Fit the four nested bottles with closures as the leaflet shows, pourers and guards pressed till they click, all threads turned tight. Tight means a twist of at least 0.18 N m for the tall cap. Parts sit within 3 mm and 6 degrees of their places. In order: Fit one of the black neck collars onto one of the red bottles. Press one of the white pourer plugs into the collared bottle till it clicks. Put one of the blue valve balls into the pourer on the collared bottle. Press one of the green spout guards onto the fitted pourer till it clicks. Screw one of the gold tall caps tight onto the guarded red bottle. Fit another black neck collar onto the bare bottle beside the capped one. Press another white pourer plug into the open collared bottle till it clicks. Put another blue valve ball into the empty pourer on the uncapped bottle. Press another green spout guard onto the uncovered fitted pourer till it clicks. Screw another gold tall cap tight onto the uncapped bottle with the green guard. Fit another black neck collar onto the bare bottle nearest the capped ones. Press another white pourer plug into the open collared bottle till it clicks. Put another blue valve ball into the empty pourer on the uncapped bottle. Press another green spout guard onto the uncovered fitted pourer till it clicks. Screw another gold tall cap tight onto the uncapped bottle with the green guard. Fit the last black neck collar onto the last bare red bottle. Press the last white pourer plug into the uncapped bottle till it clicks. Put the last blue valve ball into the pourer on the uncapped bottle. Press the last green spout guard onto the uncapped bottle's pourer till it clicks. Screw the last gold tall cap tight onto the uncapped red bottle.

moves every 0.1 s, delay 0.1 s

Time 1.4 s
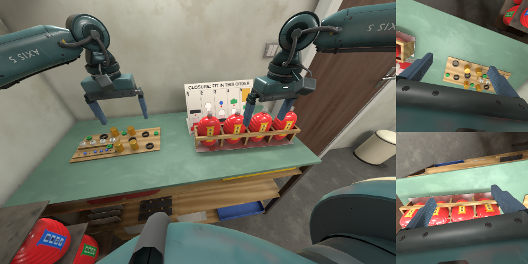C541 R549560334500600500403500475110e609500287 L443561337500600501403500475110e396522281 E485541

hold
R500497500 L500497500
R500491500e500491500 L500491500e500491500
R500485500e500484500 L500485500e500484500
R500484500e500482501 L500484500e500483500
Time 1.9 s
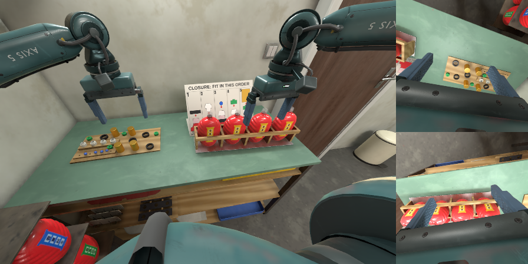C541 R549559334500600501403500475110e609499287 L444560337500600501403500475110e397522281 E485541

R500491500e500489501 L500491500e500490500
hold
L500500500
hold
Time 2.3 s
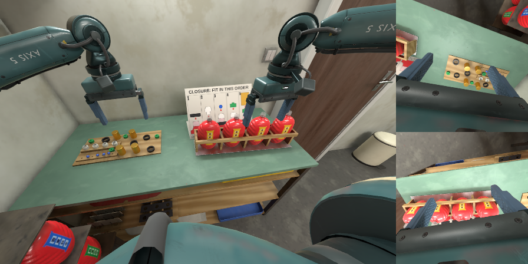C541 R549560334500600500403500475110e609500287 L444561337500600501403500475110e396522281 E485541

hold
R500499500
B500500498
B501502492
B501504483
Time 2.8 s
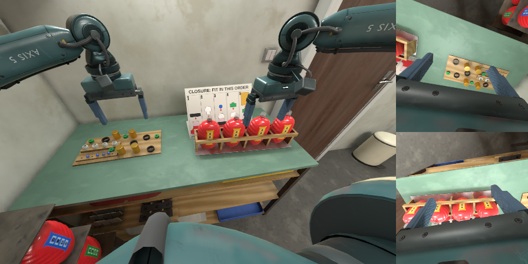C541 R549560334500600500403500475110e609500287 L444561337500600501403500475110e396522281 E485541

B502507473
B502509463
B503511454
B504513447
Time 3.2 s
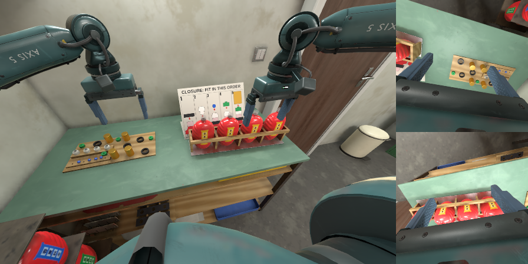C541 R549560334500600501403500475110e609500285 L444561337500600501403500475110e397522283 E485541

B505514441
B505516434
B506517428
B506518423
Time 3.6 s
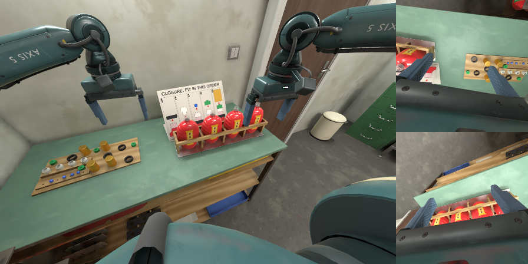C541 R549560334500600501403500475110e610500284 L444561337500600500403500475110e397522284 E485541

B507519420
B507519417
B507520416
B507520416
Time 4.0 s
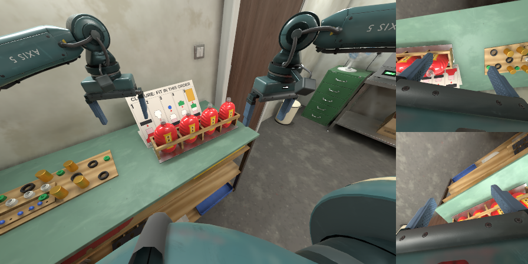C541 R549560334499600501403500475110e610500284 L444561337500600500403500475110e397522284 E485541

B507520417
B507519419
B506518422
B506517426
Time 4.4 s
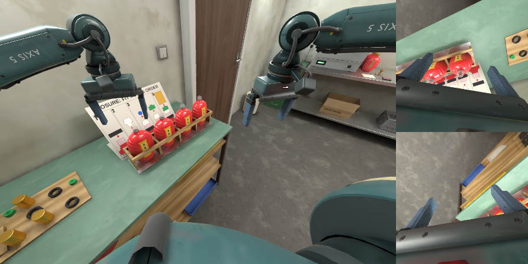C541 R549560334499600501403500475110e610500284 L444561337500600500403500475110e397522284 E485541

B505516430
B505515436
B504513444
B504512452
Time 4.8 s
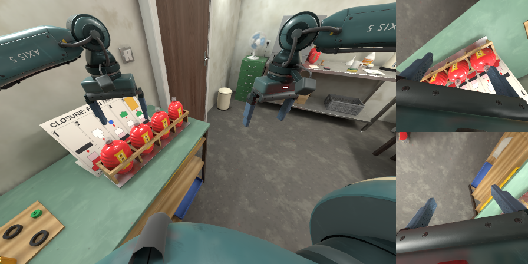C541 R549560334499600501403500475110e609500285 L444561337500600500403500475110e397522283 E485541

B503510460
B502508469
B501505478
B501503487
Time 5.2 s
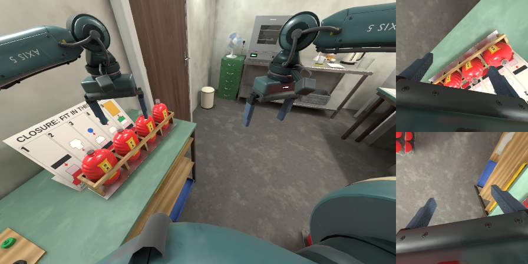C541 R549560334500600501403500475110e609500287 L444561337500600500403500475110e397522281 E485541

hold
hold
hold
hold
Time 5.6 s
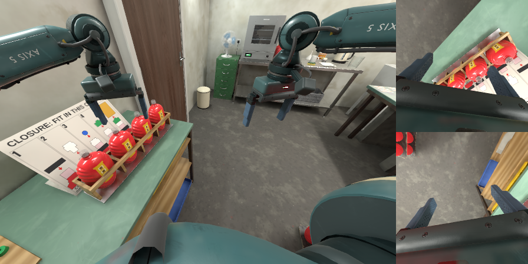C541 R549560334500600501403500475110e609500287 L444561337500600501403500475110e396522281 E485541

hold
E504499
E522497
E551494
E585490
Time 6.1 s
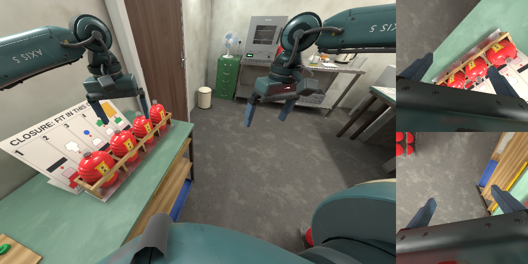C541 R553560332500600501402500480110e611500283 L448561340500600501402500479110e399522285 E488540

E616486
E639484
E652482
E652482
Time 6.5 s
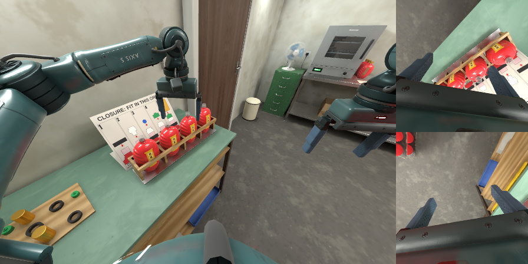C537 R594561295500600501404500527110e622501225 L504562351500600501404500527110e435523325 E515537

E641483
E619486
E587490
E552494
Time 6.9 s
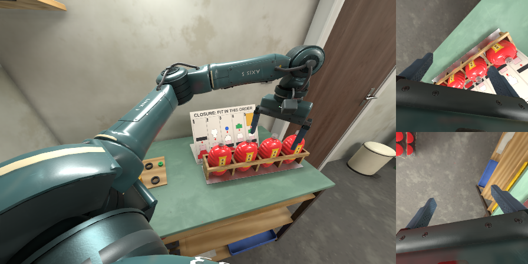C534 R614562232500600501434500576110e599502158 L570563328501600500434500575110e498525345 E549533

hold
hold
hold
hold
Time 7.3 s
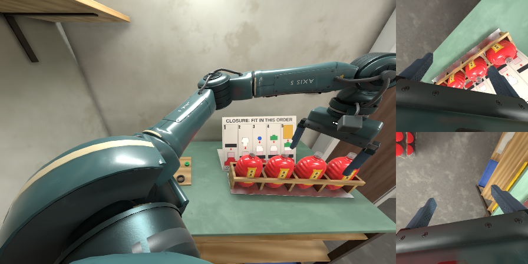C533 R613563217500600501445500583110e589502146 L581563318501600500445500583110e513525344 E556532

hold
hold
L489504505500498500460
L477508510500496500460
L464513516500493500460
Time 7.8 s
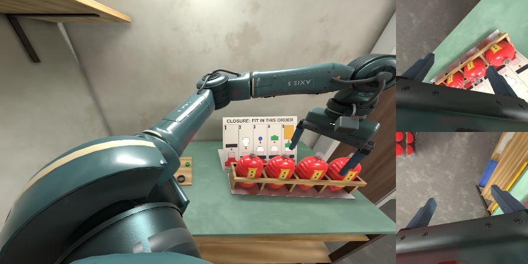C533 R613563217500600501445500583110e589502146 L577565320501600500442500582096e508526347 E556532

L456516520500491500460
L452518522500490501465
L451518522500490501500
L451518521500490501500
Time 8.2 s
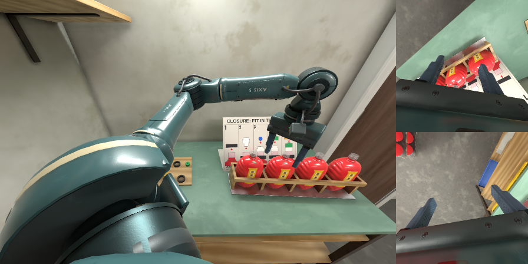C533 R613563217500600501445500583110e589502145 L558572329501600501432500573060e489531355 E556532

L451518521500489500500
L451518522500490500500
L451517522499490501500
L451517521499490501500
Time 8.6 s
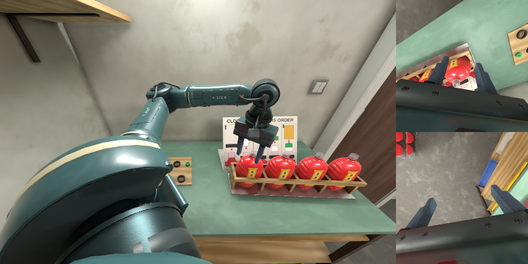C533 R613563217500600501445500583110e589502146 L537580338501600500421500562052e465537357 E556532

L452518521500490501500
L452518522500490501500
L451518522500490500500
L451517522500490500500
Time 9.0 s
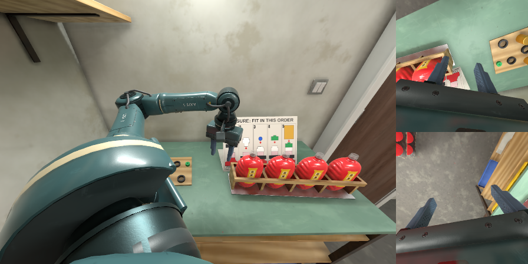C533 R613563217500600501445500583110e589502145 L516588347501600500413500549052e442542351 E556532

L451517521500490501500
L451518521500490501500
Re500500500 L451518522500490500500e459506470
L451518522500490500500e464507469
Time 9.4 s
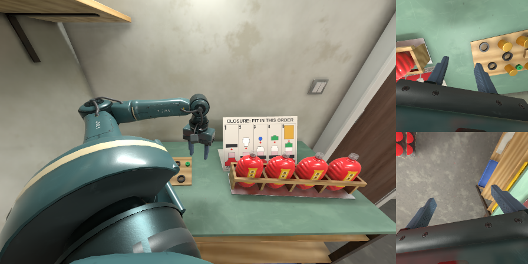C533 R613563217500600501445500583110e589502146 L498594355500600500407500538052e427543343 E556532

L452518522500490500500e469505470
L451518522501490501500e474502471
L452517522501490501500e476501472
L451517521500490500500e482502475
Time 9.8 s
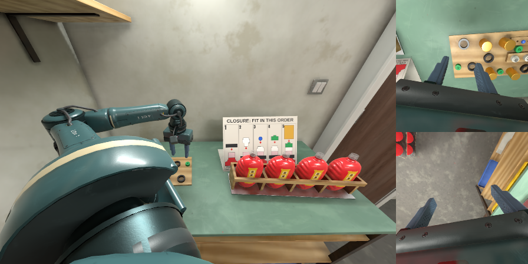C533 R613563217500600501445500583110e589502146 L475603365500600500402500522052e410545327 E556532

L451518522500490500500
L452518522500490500500
L451518521500490501500
L451518522500490501500e493502488
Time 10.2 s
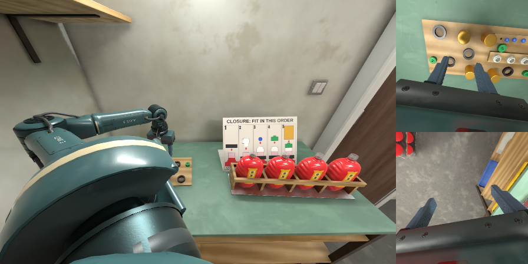C533 R613563217500600501445500583110e589503146 L454611375500600499400500508052e405545319 E556532

L451518522501490500500e495503491
L452518522501490500500e497505494
L451517522500490501500e500505499
L451517522500490501500
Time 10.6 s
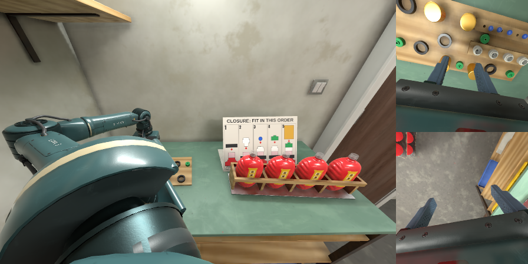C533 R613563217500600501445500583110e589503146 L436617383500600500400500495052e404546317 E556532

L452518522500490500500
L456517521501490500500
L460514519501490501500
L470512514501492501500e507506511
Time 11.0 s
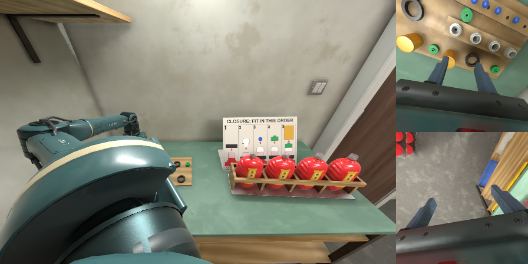C533 R613563217500600501445500583110e589503146 L415626392500600499402500478052e407549321 E556532

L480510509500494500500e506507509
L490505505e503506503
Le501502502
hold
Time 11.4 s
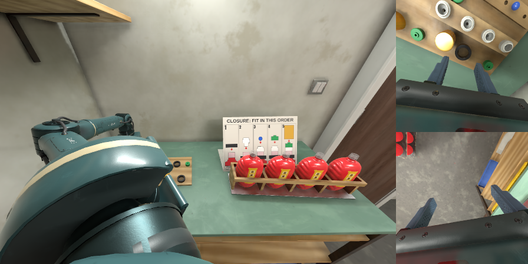C533 R613563217500600501445500583110e589502145 L409628395500600499404500473052e408550323 E556532

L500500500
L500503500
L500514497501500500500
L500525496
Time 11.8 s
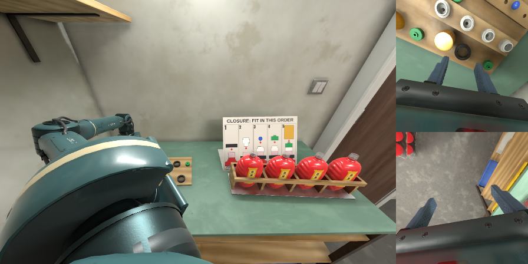C533 R613563217500600501445500583110e589502146 L409630394500600500404500473052e408550323 E556532

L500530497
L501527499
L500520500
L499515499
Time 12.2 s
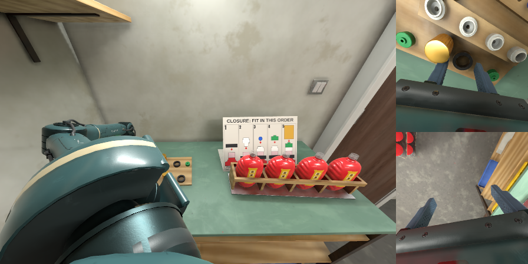C533 R613563218500600501445499583110e589502146 L409639395501600501404502473051e410553326 E556532

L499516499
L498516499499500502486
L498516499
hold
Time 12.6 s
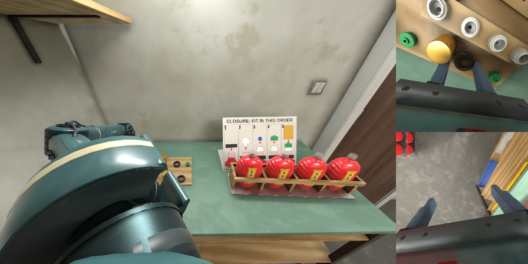C532 R613563218500600501445499583110e589503147 L410640396505600502404505473038e410554327 E556532

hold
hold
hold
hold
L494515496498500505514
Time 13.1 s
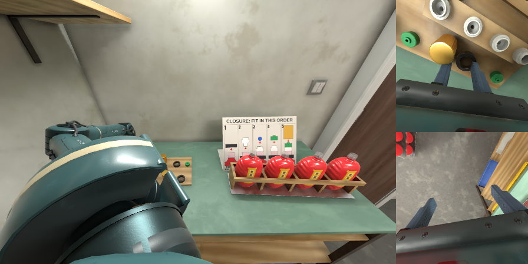C532 R613563218500600501445499583110e589503147 L410640396505600502404505473038e410554327 E556532

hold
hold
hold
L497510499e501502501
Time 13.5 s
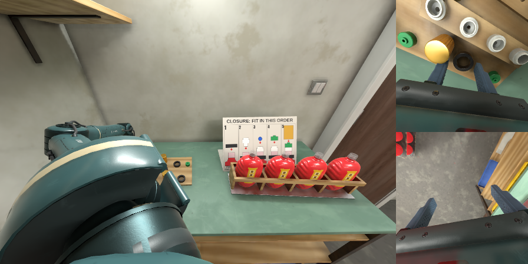C532 R613563218500600501445499583110e589503147 L409640395505600502404505473051e410554327 E556532

L497501498e498499498
L498491499
L499480499
L500474499
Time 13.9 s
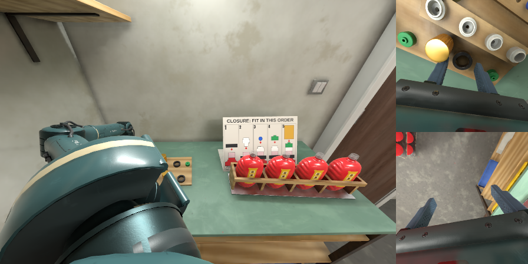C533 R613563217500600500445500583110e589502145 L409636393502600500404502473052e409552323 E556532

L499478499
L499487500
hold
L500499500
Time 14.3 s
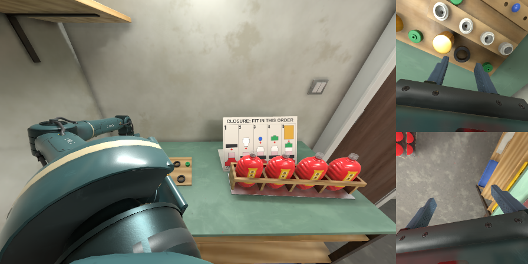C533 R613563217500600500445500583110e589502146 L409629393500600500404501473052e407550322 E556532

L500500500
hold
L500507500
L500519500
L500526501e506510507
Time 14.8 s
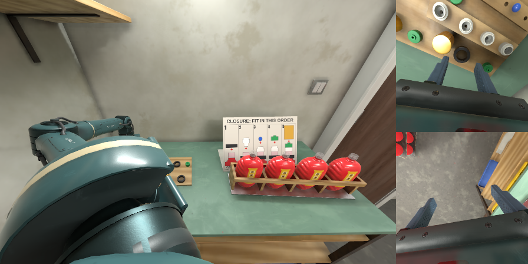C533 R613563217500600501445500583110e589502146 L409633393500600500404500473052e408551323 E556532

L500527501e506512506
L500522500
L500515500
L499515499
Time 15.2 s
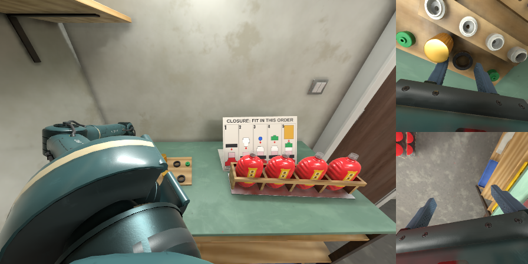C532 R613563218500600501445499583110e589502147 L409639395502600501404502473051e410554326 E556532

L499516499
L500509501500500502485
hold
hold
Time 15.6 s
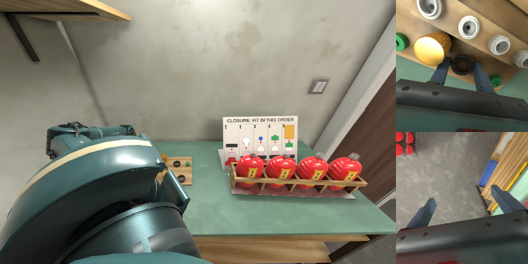C533 R613562217500600501445500583110e589502146 L409643394501600501404501473041e411554326 E556532

hold
hold
hold
hold
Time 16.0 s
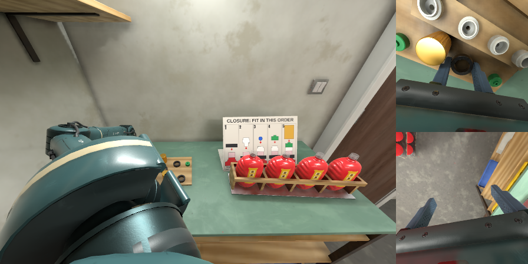C533 R613562217500600501445500583110e589502146 L409643394500600501404500473041e411554326 E556532

L500486500
L500471500
L500463499
L502463499
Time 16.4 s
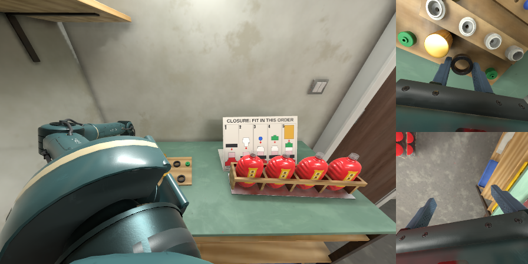C533 R613563217500600501445500583110e589502146 L409633394500600501404500473041e408550323 E556532

L515466497e493490491
L531468493e493493490
L543471490e494493491
L547474488e497494496
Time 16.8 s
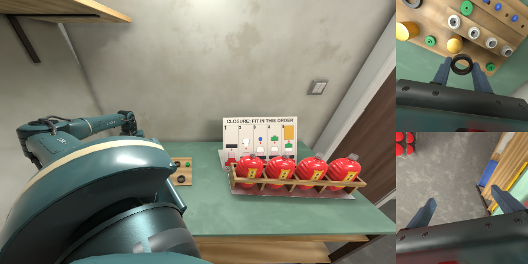C533 R613563217500600500445500583110e589502146 L420619391500600501404500473041e405547319 E556532

L550478487e500495501
L552481487e502495504
L553483487e504498507
L554484488e508499513
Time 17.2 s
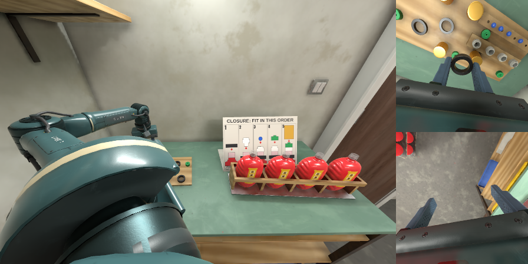C533 R613563217500600500445500583110e589502146 L442611386500600501404500473041e406545320 E556532

L554485488e510499516
L553486487e512498518
L553486487e515500520
L553487487e518500523
